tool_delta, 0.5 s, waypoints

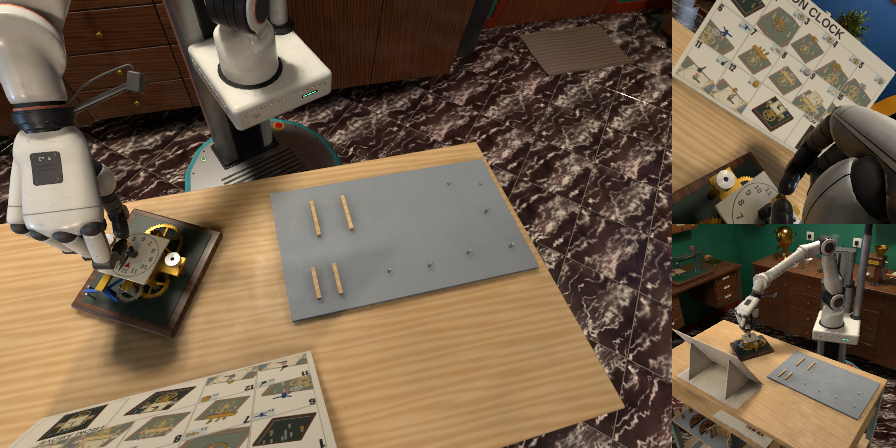R -315 538 254, 2 100 -8, 17 -9 -98, 0, tips 24 51 155, 26 79 157, 9 64 89, -15 61 79, -31 59 72. Base. Camera 661, 4 87 49, 100 -5 0

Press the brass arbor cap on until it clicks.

R499500508501500500501t502507497i501495497m500499500r500500500l501500500
